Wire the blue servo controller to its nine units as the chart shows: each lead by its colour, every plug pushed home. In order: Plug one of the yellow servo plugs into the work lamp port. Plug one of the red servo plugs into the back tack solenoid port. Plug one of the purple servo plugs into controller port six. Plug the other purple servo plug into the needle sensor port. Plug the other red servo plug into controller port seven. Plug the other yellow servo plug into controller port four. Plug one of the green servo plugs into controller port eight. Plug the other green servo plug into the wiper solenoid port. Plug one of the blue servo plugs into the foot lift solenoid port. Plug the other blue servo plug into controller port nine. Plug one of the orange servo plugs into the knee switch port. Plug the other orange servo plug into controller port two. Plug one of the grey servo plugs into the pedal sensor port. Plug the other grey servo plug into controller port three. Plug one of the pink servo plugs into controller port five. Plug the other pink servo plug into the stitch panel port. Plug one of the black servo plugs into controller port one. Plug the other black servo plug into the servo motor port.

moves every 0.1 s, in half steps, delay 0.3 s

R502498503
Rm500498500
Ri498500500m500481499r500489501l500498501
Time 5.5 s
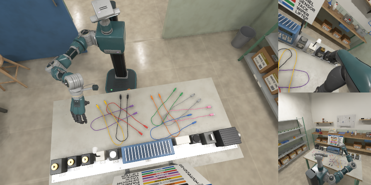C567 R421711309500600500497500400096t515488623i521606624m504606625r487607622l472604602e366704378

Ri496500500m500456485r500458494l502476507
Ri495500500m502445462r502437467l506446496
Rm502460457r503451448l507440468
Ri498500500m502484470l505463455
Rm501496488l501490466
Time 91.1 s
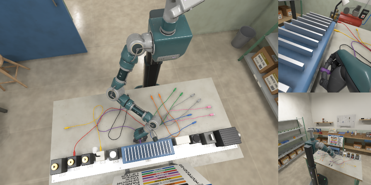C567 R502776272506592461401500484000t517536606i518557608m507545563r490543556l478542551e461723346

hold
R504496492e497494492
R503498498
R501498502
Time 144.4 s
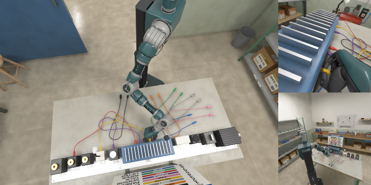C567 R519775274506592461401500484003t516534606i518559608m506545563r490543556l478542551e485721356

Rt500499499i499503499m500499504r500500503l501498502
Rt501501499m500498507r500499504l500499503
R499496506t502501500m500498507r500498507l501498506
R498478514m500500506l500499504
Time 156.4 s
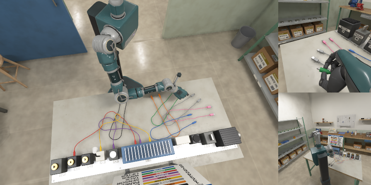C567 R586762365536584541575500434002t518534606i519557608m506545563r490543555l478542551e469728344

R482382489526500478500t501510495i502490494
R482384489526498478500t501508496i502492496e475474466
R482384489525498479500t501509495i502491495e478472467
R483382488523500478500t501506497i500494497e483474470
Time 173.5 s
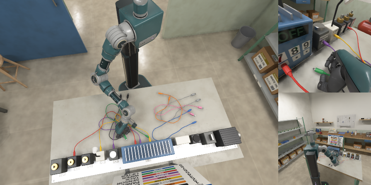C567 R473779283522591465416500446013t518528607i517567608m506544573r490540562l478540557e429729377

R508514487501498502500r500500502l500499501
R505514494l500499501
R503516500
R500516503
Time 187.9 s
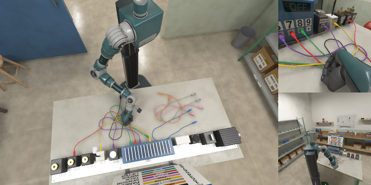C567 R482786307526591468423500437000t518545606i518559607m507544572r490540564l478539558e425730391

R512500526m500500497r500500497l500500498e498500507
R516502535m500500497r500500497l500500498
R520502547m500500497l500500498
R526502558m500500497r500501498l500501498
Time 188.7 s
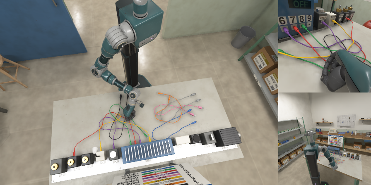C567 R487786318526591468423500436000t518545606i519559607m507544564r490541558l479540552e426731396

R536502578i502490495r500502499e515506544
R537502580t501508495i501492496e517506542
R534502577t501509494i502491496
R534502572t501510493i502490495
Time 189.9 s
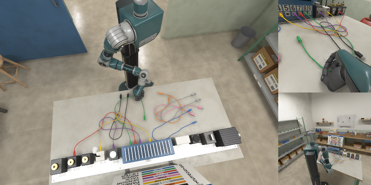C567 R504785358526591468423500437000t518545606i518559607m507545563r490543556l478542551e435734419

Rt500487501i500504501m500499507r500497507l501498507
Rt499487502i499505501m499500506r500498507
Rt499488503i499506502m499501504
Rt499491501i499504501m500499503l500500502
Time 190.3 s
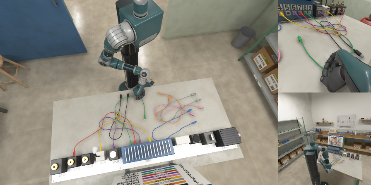C567 R505786359526591468423500437000t518542605i519558607m507543567r490542559l478540553e435734419

Rm500500502r500500502
R501500502t500499500i500500501m500500502
R501484502t500504499i500496499m500501500r500501500
R501466502t500509497i501492497m500500497r500500497l500500498
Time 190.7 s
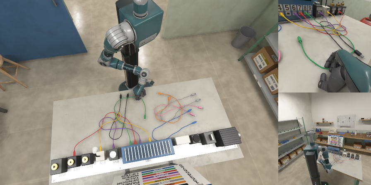C567 R505785359527591468423500437009t518529606i518563608m506543573r490540565l479539559e435734419

R503452500t501512495i502489494r500500497l501500497
R503452500t501509497i502492496m500500497r500500497
R503468500t500495503i499506503m500500502r500500502l500500502
R501486502t499492504i498508504r500500502l500500502
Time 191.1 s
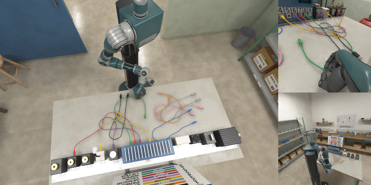C567 R505781360526591468423500436001t518535604i519558606m506544572r490540564l478539558e435734420

R501498502m500500503r500500502
Rt499498501m500500502r500500501l500500501
R501500502
Ri500499500
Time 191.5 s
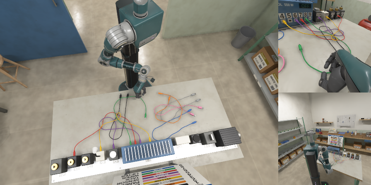C567 R505775360526591468423500436005t518533606i518561608m506543573r490540565l479539559e435734421

hold
hold
R503488500
R502480499
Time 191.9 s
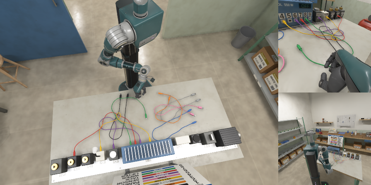C567 R505775360526591468423500437006t517532607i518562608m506543574r490540566l479539559e435734421

R503490500
R503506500501498502500
R503510500
hold
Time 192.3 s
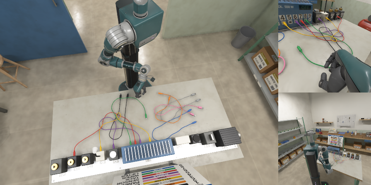C567 R505773359526591468423500437006t517532607i518562608m506543574r490540566l479539559e435734421

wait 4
R503502500
hold
hold
hold
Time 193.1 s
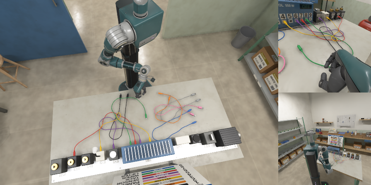C567 R505774359526591469423500436006t517532607i518562608m506543574r490540566l479539559e435734421

R505482486500506500500t501498500i500502500
R509464471500514500500t501497500i500503500
R516452448500526500500t500495500i499504500
R522454426498534501500e595536460
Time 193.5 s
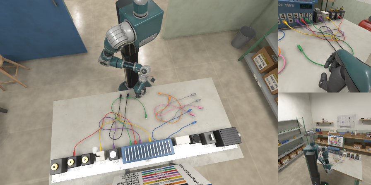C567 R506774359526591469423500436006t517532607i518562608m506543574r490540566l479539559e436734421

R528472400498546501500e619536439
R531496387500552500500e631526428
R529522399500548500500e616514434
R522544422500538500500e579504439
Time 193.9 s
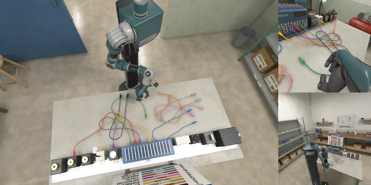C567 R509765347519591464412500453012t517527607i517566608m506543574r490540566l479539559e449739417

R513554450500524500500e542500456
R506554471498514501500e521498475
R503544490e505500486
R502530499500502500500e494500489
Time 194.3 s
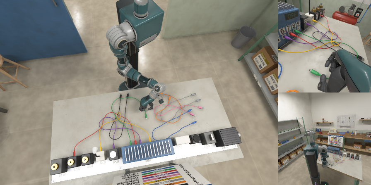C567 R513771327507591460401500483013t517527607i517566608m506543574r490540566l479539559e471743403

R500516503e492500493
hold
hold
hold
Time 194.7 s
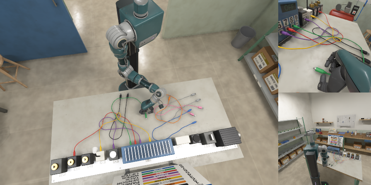C567 R514780324505591460401499487013t517527607i517566608m506543574r490540566l479539559e474743399

hold
hold
R500498503
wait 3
R499504496
R497510490499498498500
R496514485
R498516487
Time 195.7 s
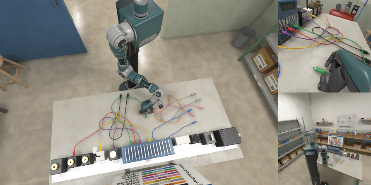C567 R514780324505591460401500487013t517527607i517566608m506543574r490540566l479539559e473743399

R500516493
R500516500
R500514503
R500510503
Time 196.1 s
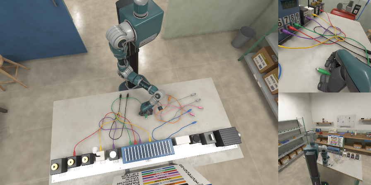C567 R513783321506591460401500486013t517527607i517566608m506543574r490540566l479539559e473743397

R501506502
R501506502i500501500
hold
hold
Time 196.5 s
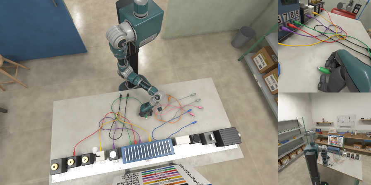C567 R513785321506591459401500486013t517527606i517566608m506543574r490540566l479539559e473743398

Rt500503500i500498500
Rt500505500i500496500
hold
Ri501496501
Ri501496501
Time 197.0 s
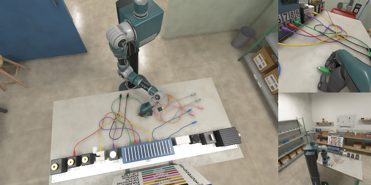C567 R513786321506591459401500486012t518528606i517566607m506543574r490540566l479539559e473743398

Ri500496501
Rt500502501i500496501
Rt500503500i500495500
Rt500504500
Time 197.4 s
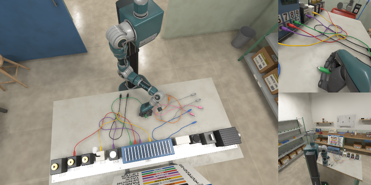C567 R513786321506591459401500486005t518532606i519561607m506543574r490540566l479539559e473743398

Rt500501499i500499499
Rt500504497i501495497m500500498r500501498l500500498
Rt501508495i502492495m500500497r500500497l501500497
Rt501509496i502491496m500500497
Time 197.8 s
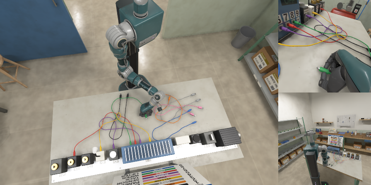C567 R513785321506591459401500486002t518534606i518558608m506543574r490540566l479539559e473743397

Rt500509496i501491496m500500497r500500497l501501497
Rt500509497m500500497r500500497
Ri501491496m500500497r500500497l500500498
Rm500500497r500500497l500500498
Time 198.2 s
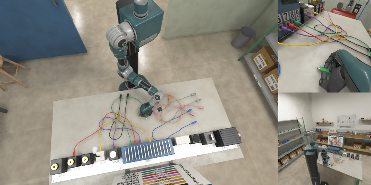C567 R513786321506591459401500486000t518535605i520557606m506543571r490540563l479539557e473743397

hold
R501498504t501509496m500500497r500501498l500501498
R501488504
R500468503t501508497i502492497m500500497r499501498l500501498
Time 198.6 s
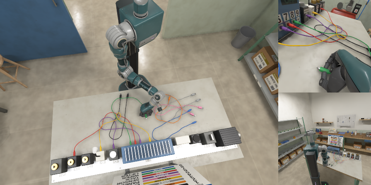C567 R513786321506591459401500486000t518535605i519557607m506544567r491540559l479540553e473743397

R497448500497500500500t500504498i501495498m500501498
R484424495490500497500t500503499i500496498r499501499l500501499e480500493
R467408489486500495500i500496498m500501499r500502499e464500492
R452398483482500493500t501504498e456500491
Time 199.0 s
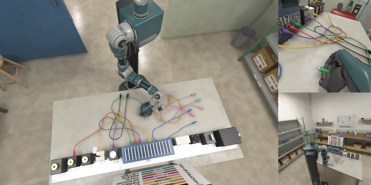C567 R513782321506591460401500486000t518535606i519557608m506544564r490541557l479541551e473743398

R446394481478500491500t501506497i501494497e454498492
R442394479476502491500t501507497i501493496e452498489
R438396476477502492500t501508496e454496485
R430404472480502493500t501509496i502492495e451494481
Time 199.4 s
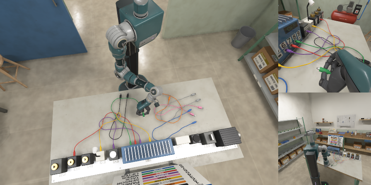C567 R506762317510586450401503486002t518534606i518557608m506545563r490543556l478542551e467743396

R421414467483502490500t501510495i502491494e448490481
R408430464487502490500t501508497i502492496e464494499
R399444461493502490500t500504498i500495498e472496506
R393458460498502491500i500496498e464492499
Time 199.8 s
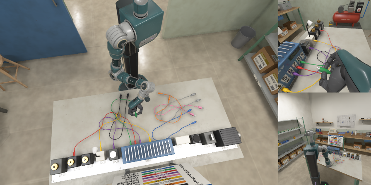C567 R492741311515577438401508486001t518535606i519557607m506545563r490543556l478542551e457742393

R391470457500502490500t500503499e453486490
R387484455500500490500e449486495
R387498455500500490500t501505498i501495497e451486501
R388512456500502490500t501506497i501494497e455486506
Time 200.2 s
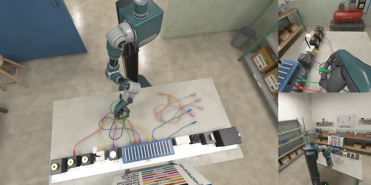C567 R471730302520574435402515486002t518535606i518557608m506545563r490543556l478542551e449740393

R391524457501502492500t501507496i501493496e459486505
R392538458504500492500t501508496i502492496e464486505
R395550459507500492500t501509496i502491495e466484498
R405568463512498493500e467484492
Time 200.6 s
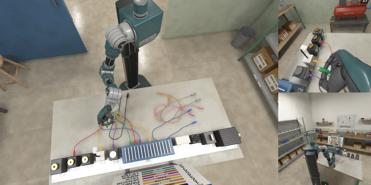C567 R448731292526572436403522487002t518534606i518557608m506545563r490543556l478542551e439737392

R415582466518496494500t501511495i501490494e468484481
R426594470522494496500e471482474
R433600473526494498500e475480466
R442598476526494498500e477478459
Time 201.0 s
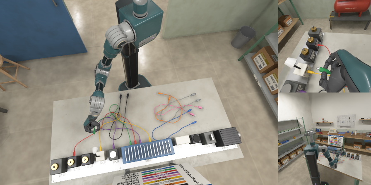C567 R427743283531575441405529487001t518535606i519557607m506545563r490543556l478542551e432734392

R451590477524494499500
R463576477518494501500
R475562476513496500500
R491544477507498500500
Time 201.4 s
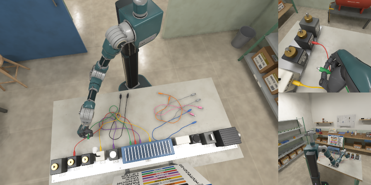C567 R413762277536583457407534488001t518535606i518557607m506545563r490543556l478542551e427730385

R500528480
hold
R502502499t501507497i502493496
Rt501504499i501495498
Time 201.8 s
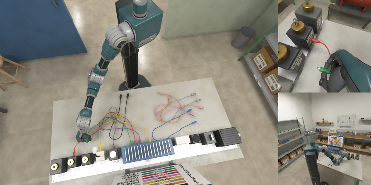C567 R409774272537586465407535488001t518535606i519557607m506545563r490543556l478542551e426727377

hold
hold
Rt500505498
R501498502
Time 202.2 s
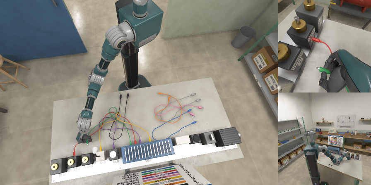C567 R409776271537586464407535488002t518534606i519557608m506545563r490543556l478542551e427727375

R502498493
R504498485501498502500
R505498476501496502500
R504500475
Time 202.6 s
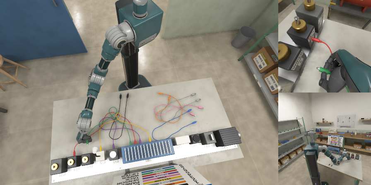C567 R409776271537586464407535488002t518534607i519557608m506545563r490543556l478542551e427727375

R504500472500498500500
R504498472498496501500
R506496471
R505498474
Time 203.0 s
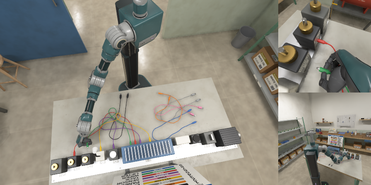C567 R410776266537586466407534487002t518534607i519557608m506545563r490543556l478542551e428726370

R504498482500500500500
R503498490
R502496496
R502498496
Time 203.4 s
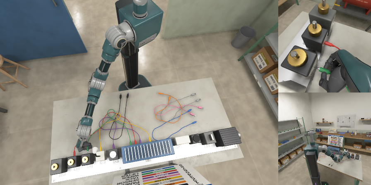C567 R411776260537586466407534485002t518534607i519557608m506545563r490543556l478542551e429723364

R505498496
R505498496
Rt501506497
Rt501507497i501493497
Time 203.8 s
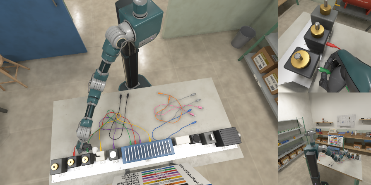C567 R411776258537586466407534485002t518534606i519557608m506545563r490543556l478542551e430722362

Rt502508496i502492496
Rt502509496
Rt502512494i502489493
Rt503518489i503483488m500500501r500500501l500500501
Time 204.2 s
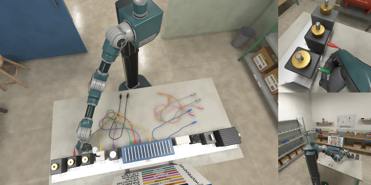C567 R411776258537587466407534485001t517535606i518557608m506545563r490543556l478542551e430722361

R503496498t503520488i504481487
R504496495t503520488
R506494491r500500499l500500499
R506494488m500500499
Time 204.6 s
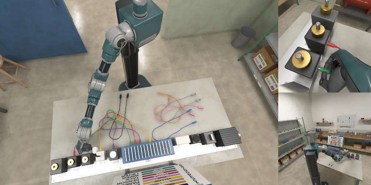C567 R411776258537587466407534485000t518535606i519557608m506545563r490543556l478542551e430722361

R508494487
R508494484
R510492483
R510492480
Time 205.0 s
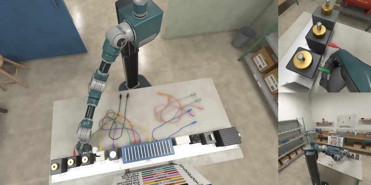C567 R411776257537587467407534485000t517536606i518557608m506545563r490543556l478542551e431722360

R509492478
R508492484498500501500
hold
hold
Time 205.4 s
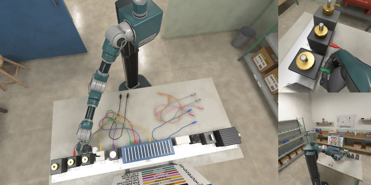C567 R411776255537587467407534486000t516536605i518557608m506545563r490543556l478542551e432721358

R506494491
R505496496
R503496500
R501498504t503515491i503484490
R502498503t501505497i501494497
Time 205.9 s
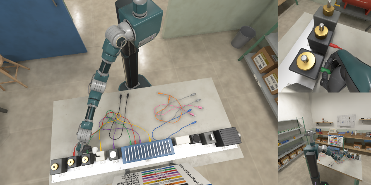C567 R411776255536587466407534486000t516536605i518557608m506545563r490543556l478542551e432721358

Rt499500500i499500500
Rt499499500i499501500
Rt499498501i500501500
Rt500497500i500502499
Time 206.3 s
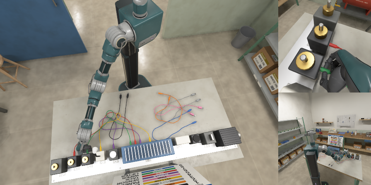C567 R411776256537587466407533485001t517536605i518558608m506545563r490543556l478542551e431721359

Rt500496500i500503499
hold
R499494506t500500499m500500501r500500501
R498478514t501501500i500501500m500499505r500497503l500499501
R499462526t501499501i499502501m500498507r500498506l501498505
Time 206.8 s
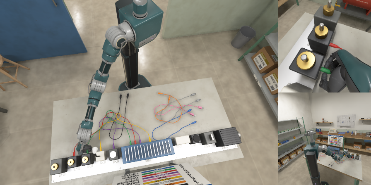C567 R412776255537587466407534485006t516532606i518561608m506545563r490543556l478542551e431721359

R510454547500496500500m500499507r500499504l501498504e473510545
R526456565500490500500t501497501i500503500m500500506r500500503l501499506
R561468572498482504500m500501504r500500502
R594480567498472507500t501498500m500500503r500500502l500500504
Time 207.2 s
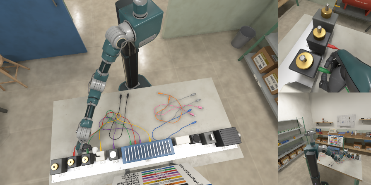C567 R411772258536587466407533485007t516531606i518563608m506543567r490540559l478541552e430722362

R615490564499468508500t500498500r500500502l500500502
R616494563498468507500r500500502e503520555
R616498563498468507500r500500502e502516553
R614498563498466507500r500500502e505514546
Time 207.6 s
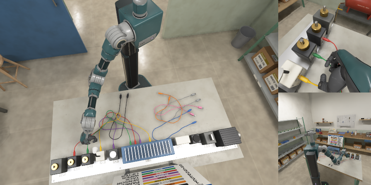C567 R422765271538587469408531474011t517528607i518566608m506544573r490540563l479540558e427728376

R616496563496466505500e509512543
R616494563495466506500e509510538
R615494561495466506500e509508533
R612494561495468504500e510508527
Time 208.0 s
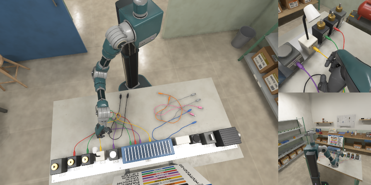C567 R446764284539589476415525453013t517527607i518566608m506543574r490540565l478539559e428732387

R606494559495470504500e511508522
R598496554495472504500e512508516
R585496547495476504500e513506510
R571496539497480502500e512506506
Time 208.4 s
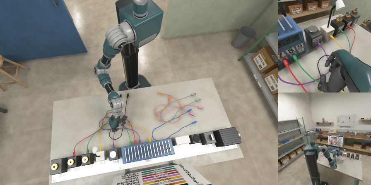C567 R470763297540590482428519434013t517527607i518566608m506543574r490540566l478539559e431734395

R557496530497484502500e510504503
R541496522497488500500
R522496513
R508498507500498500500
